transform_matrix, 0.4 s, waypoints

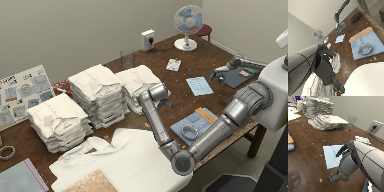R 601 -280 74, -17 30 -94, 88 48 0, 44, tips 12 10 134, 16 92 135, 7 47 80, -11 44 72. L 447 399 342, 23 7 -97, -39 92 -3, 104, tips 9 10 133, 25 -112 135, 6 -113 135, -11 -113 131. Base. Camera -369 1155 1373, 60 -47 -65, -61 -79 0
right matrix: -0.450 0.876 -0.172 0.601 0.821 0.482 0.305 -0.280 0.350 -0.004 -0.937 0.074; gripper: 0.044; thumb: 0.012 0.010 0.134; index: 0.016 0.092 0.135; middle: 0.007 0.047 0.080; ring: -0.011 0.044 0.072
left matrix: -0.889 -0.395 0.231 0.447 -0.390 0.918 0.067 0.399 -0.238 -0.031 -0.971 0.342; gripper: 0.104; thumb: 0.009 0.010 0.133; index: 0.025 -0.112 0.135; middle: 0.006 -0.113 0.135; ring: -0.011 -0.113 0.131
base: 0.000 0.000 0.000

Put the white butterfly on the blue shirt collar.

right matrix: -0.165 0.984 -0.067 0.669 0.926 0.178 0.334 -0.430 0.340 -0.007 -0.940 0.066; thumb: 0.012 0.009 0.134; middle: 0.007 0.047 0.081
left matrix: -0.889 -0.395 0.230 0.447 -0.390 0.918 0.067 0.398 -0.238 -0.031 -0.971 0.342; ring: -0.011 -0.112 0.131
